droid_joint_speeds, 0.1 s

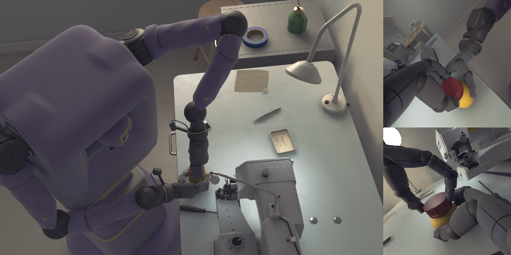R joints 25 8 -59 94 -147 25 -120, 390 162 792, -24 89 -39, 96 26 1, 54, tips 16 5 106, 26 74 106, 7 74 106. L joints 121 44 -146 136 23 -35 83, 389 164 840, -1 1 -100, -72 69 2, 44, tips 17 -10 105, 26 -70 106, 7 -70 106. Torso joints 286. Camera 970 -366 2111, -44 41 -80, 74 66 -8

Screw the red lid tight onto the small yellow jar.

[0.00, 0.00, 0.00, 0.01, 0.00, 0.01, 0.00, 0.53, 0.000, 0.000, 0.000, 0.000, 0.000, 0.000, 0.000, 0.000, 0.000, 0.13, -0.03, -0.14, -0.30, 0.67, 0.91, -1.40, 0.64, 0.000, 0.000, 0.000, 0.000, 0.000, 0.000, 0.000, 0.000, 0.000, -0.002]
